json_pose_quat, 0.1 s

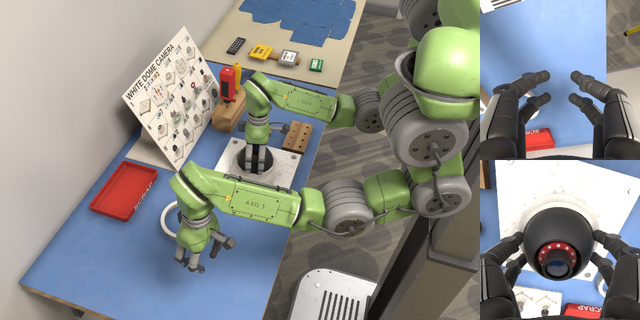R 429 -82 101, 1 -1 -100, -24 97 -1, 93, tips 18 -56 147, 18 52 146, -18 52 147, -18 -57 147. L 434 326 169, 0 0 -100, 26 97 0, 27, tips 19 22 147, 18 -22 146, -18 -21 146, -18 22 147. Base. Camera 195 798 1042, 21 -66 -72, -95 -32 2
{"right": {"position": [0.429, -0.082, 0.101], "rotation": [0.002, -0.120, 0.993, -0.003], "gripper": 0.093, "thumb": [0.018, -0.056, 0.147], "index": [0.018, 0.052, 0.146], "middle": [-0.018, 0.052, 0.147], "ring": [-0.018, -0.057, 0.147]}, "left": {"position": [0.434, 0.326, 0.169], "rotation": [0.001, 0.131, 0.991, -0.001], "gripper": 0.027, "thumb": [0.019, 0.022, 0.147], "index": [0.018, -0.022, 0.146], "middle": [-0.018, -0.021, 0.146], "ring": [-0.018, 0.022, 0.147]}, "base": [0.000, 0.000, 0.000]}

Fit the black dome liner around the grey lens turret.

{"right": {"position": [0.429, -0.082, 0.103], "rotation": [0.002, -0.120, 0.993, -0.004], "gripper": 0.097, "thumb": [0.018, -0.059, 0.147], "index": [0.018, 0.055, 0.146], "middle": [-0.018, 0.055, 0.147], "ring": [-0.018, -0.058, 0.147]}, "left": {"position": [0.435, 0.326, 0.169], "rotation": [0.000, 0.131, 0.991, -0.001], "thumb": [0.019, 0.023, 0.146], "ring": [-0.018, 0.021, 0.147]}}
